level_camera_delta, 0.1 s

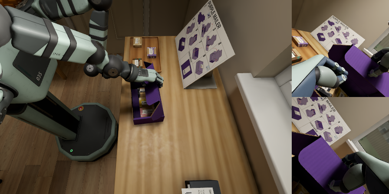R 25 506 339, 25 97 3, 96 -25 12, 40, tips 13 14 104, 18 67 105, 3 67 105, -10 69 102. L -56 547 389, 75 13 -65, -63 -16 -76, 0, tips 11 -37 103, 19 -43 106, 3 -43 105, -11 -42 102. Base. Camera 1476, 0 88 48, 100 0 0

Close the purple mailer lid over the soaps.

R503506500500500500514t500486499i500502500m500501500r500499500 L500501501500501501500t499499500i500501499m500501500r500500500 B500500500
